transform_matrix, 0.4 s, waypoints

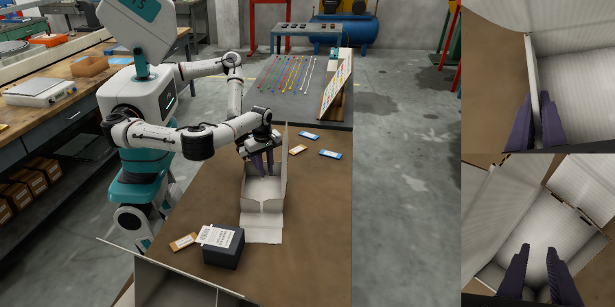R 512 -80 938, 7 12 -99, -86 -49 -12, 27. L 494 80 828, 47 1 -88, 1 -100 0, 10. Base. Camera 539 -1128 1700, -13 83 -54, 99 12 -5
right matrix: 0.499 -0.864 0.070 0.512 -0.864 -0.490 0.118 -0.080 -0.067 -0.119 -0.991 0.938; gripper: 0.027
left matrix: 0.884 0.013 0.467 0.494 0.011 -1.000 0.009 0.080 0.467 -0.003 -0.884 0.828; gripper: 0.010
base: 0.000 0.000 0.000

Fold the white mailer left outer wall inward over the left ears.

right matrix: 0.718 -0.691 0.079 0.519 -0.692 -0.697 0.188 -0.037 -0.075 -0.190 -0.979 0.937; gripper: 0.020
left matrix: 0.884 0.015 0.467 0.494 0.011 -1.000 0.010 0.079 0.467 -0.003 -0.884 0.828; gripper: 0.009
